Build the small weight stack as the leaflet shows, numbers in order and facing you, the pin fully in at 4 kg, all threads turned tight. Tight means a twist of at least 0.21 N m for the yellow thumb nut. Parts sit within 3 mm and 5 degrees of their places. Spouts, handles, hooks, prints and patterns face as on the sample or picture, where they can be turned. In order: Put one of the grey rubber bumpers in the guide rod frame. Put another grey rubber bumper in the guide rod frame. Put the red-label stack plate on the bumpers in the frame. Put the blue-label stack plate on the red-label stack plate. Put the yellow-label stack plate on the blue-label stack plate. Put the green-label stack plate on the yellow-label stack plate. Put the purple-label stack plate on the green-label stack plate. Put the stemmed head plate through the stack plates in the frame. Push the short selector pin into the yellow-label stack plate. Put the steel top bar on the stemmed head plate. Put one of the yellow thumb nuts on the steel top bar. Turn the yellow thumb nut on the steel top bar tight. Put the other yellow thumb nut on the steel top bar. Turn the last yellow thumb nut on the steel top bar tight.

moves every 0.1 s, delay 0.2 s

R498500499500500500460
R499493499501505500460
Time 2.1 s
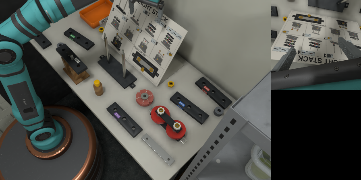C558 R514677445500600500410500543110

R499482498501513499463
R502472496502523498500
R504467492503532498500
R508472485504538498500
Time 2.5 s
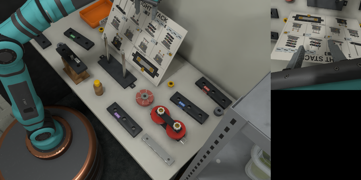C558 R514673445501600501415500553060

R512482479505540498500
R516497471505541499500
R519511465505541499500
R523523460506541500500
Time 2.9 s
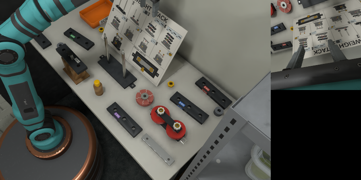C558 R518665439504600505447498585060

R525532456506541500500
R527536454506541500500
R528539454506541500500
R529539455506541501500
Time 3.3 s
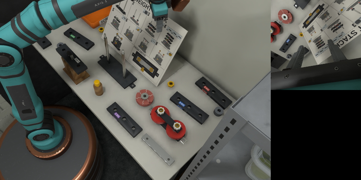C558 R527675425507599510493491599060

R531539457507541501500
R533538459508541502500
R535538460508541502500
R536539461508540503500
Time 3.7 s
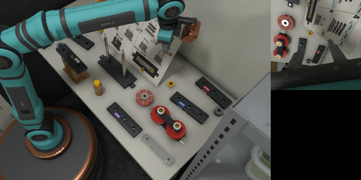C558 R537688410511598514540483590060

R537538463508540503500
R539538465509540503500
R541538466509540504500
R543538468510540504500
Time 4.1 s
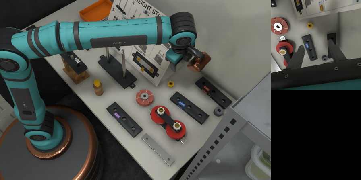C558 R550701398514597518577478559060

R544538469510540505500
R546537471510540505500
R547537472511540506500
R548537473511540506500
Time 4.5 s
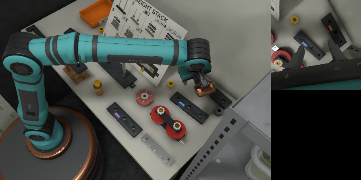C558 R566713388518596522597479515060

R548538473512539506500
R547537474512538507500
R546536475512537507500
R538534479511533507500
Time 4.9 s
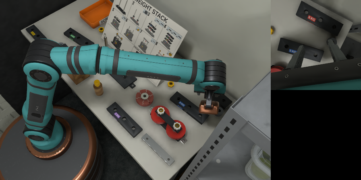C558 R582726379521594526594488468060

R526530485509527505500
R512521492506517503500
R504511496503509501500
hold
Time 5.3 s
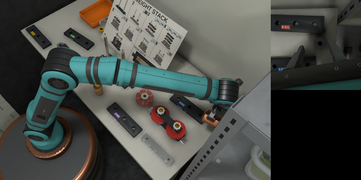C558 R593737373524593529578500437060

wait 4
R498500500
R497500500
hold
hold
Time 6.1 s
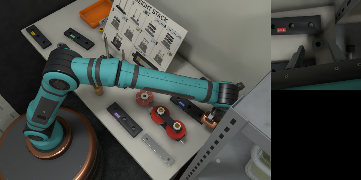C558 R594738373524593529576500435060

hold
R500511498
R501522497
R502529497
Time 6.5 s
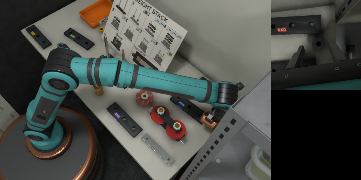C558 R593738373524593529576500435060

R502527497
R500518498
hold
hold
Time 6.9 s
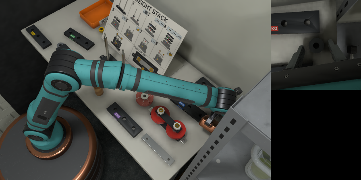C558 R594747372524593529576500435060

R499499500499500500470
hold
hold
hold
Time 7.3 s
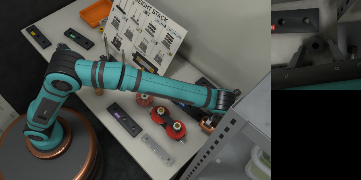C558 R594748372524593528576500435037

R499500499501500500492
hold
hold
R499500500500500500505
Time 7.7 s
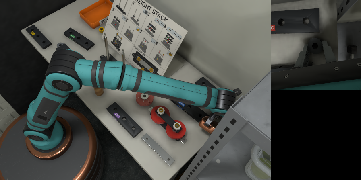C558 R594748372524593529576500435033

hold
hold
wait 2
R498488499
R496476501500499499500
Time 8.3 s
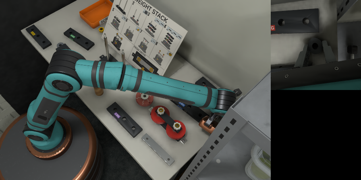C558 R594748372524593529576500435033

R483464506499496500500
R468461513499493500500
R453462520499491500500
R445464523500491500500
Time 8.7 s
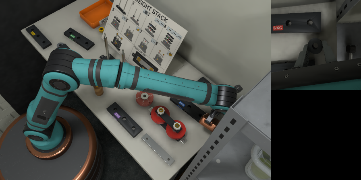C558 R590738374523593529578500438033

R441466525500491501500
R441468525500491501500
R441468526500491501500
R441468525500490500500
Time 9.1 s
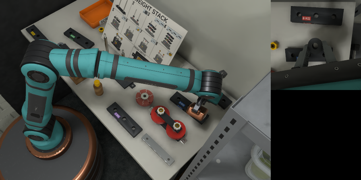C558 R572726382520593531584500446033

R441468525500490501500
R441468525500490501500
R441468525500491501500
R441468525500491500500
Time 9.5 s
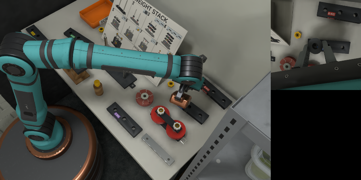C558 R552716390516593532590500456033

R441468525500491500500
R441468525500490500500
R441468525500491501500
R441468525501490501500
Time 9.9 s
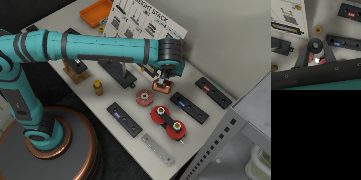C558 R533705399513593533594499466033

R441468525501491500500
R441468525501490500500
R441468525501491500500
R442471525501490500500
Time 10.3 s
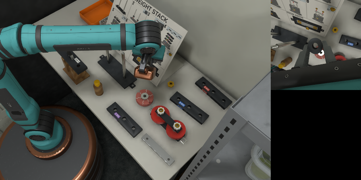C558 R513694407509593535597500476033

R445484523501490500500
R451499521501489500500
R465513514501490501500
R481519507501493500508
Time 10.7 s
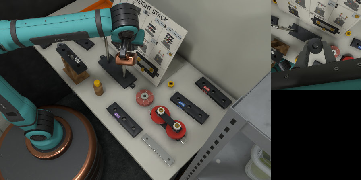C558 R494687415505593536599500488032

R493516502
R498510500500499500500
R499503499500500500506
hold
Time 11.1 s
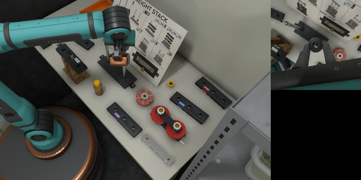C558 R490692418502593537600500494032

hold
hold
hold
R499502499506500499500
R499505499512500499500
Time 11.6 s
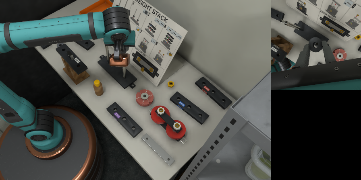C558 R490692417502593537600500494032

R499509499515500499500
R500511499513500499500
R500513499508500499500
R499516499504500499500
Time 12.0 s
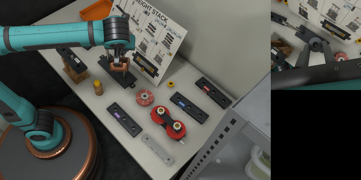C558 R490695417503587550600500494032

R499519499
R498524500
R499539501
R500555502499500503500
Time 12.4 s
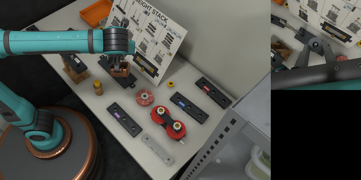C558 R490698417505584554600498494035

R498563501499499504500
R498570500499500505500
R498567500500500504500
R498564500500500503500
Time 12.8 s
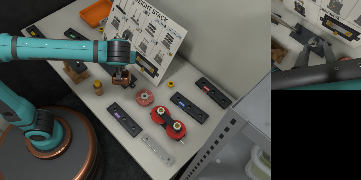C558 R490717417502585553600502494034

R498555500
R498544500
R498530500500500501500
R498520500
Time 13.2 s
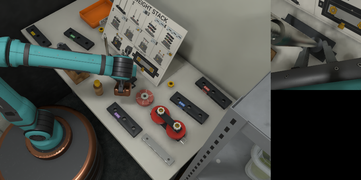C558 R490737417500585553600504494034

R498511500
hold
hold
hold
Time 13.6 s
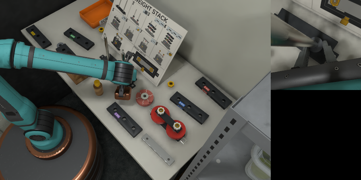C558 R490742417500585553600504494034

R498500500500499501524
hold
hold
R499500499500500500500
hold
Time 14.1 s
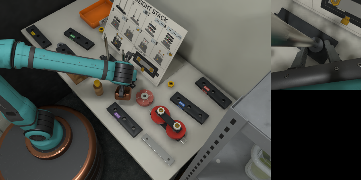C558 R490742417499585553600505494058

hold
hold
R499488500
R499475500
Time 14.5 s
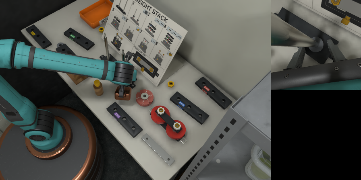C558 R490742417499585553600505494058

R499456500
R499444499
R499435499
R499432499
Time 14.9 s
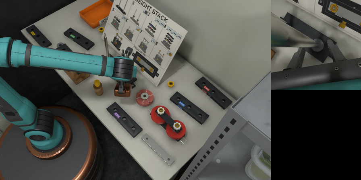C558 R490730417499585553600505494058

R499431500
R499432500
R499437500500498499500
R498445500499495497500
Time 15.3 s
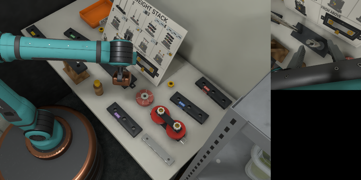C558 R490707417499585553600505494058

R496458501497487492500
R492469503494479487500
R485479507492472483500
R478485511491468481500
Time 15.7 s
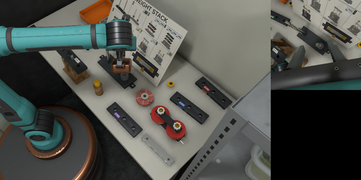C558 R489691418499587550600497506058

R468492517491466481500
R461498522490465482500
R455505527490464483500
R451509529489464484500
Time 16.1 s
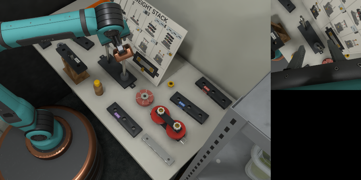C558 R481687423501592540587479544058

R451513529489463486500
R451514528489463487500
R453514527489463488500
R454514527489463489500
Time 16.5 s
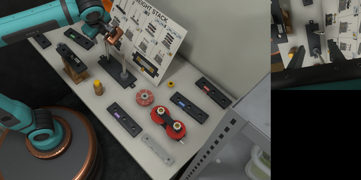C558 R464690433503596528556475579058

R454513527489463490500
R454514527489462492500
R454514527488462493500
R454514527488461494500
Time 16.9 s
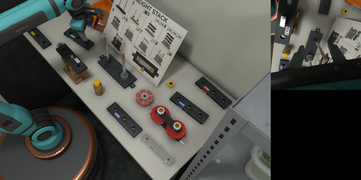C558 R449695442506598517514482597058

R455513527488461495500
R454513527488461497500
R454514527487462498500
R454514528487462499500
